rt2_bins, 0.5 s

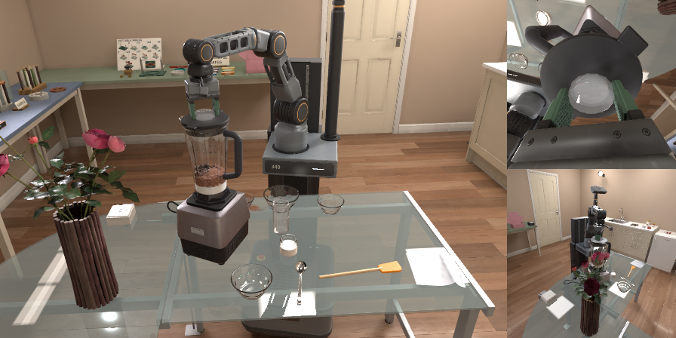R 472 -238 522, -1 0 -100, 50 -86 -1, 63. Base. Camera 1635 140 927, -88 -17 -45, -18 98 -3

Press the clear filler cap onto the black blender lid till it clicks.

0 128 128 127 128 128 128 111 128 128 128
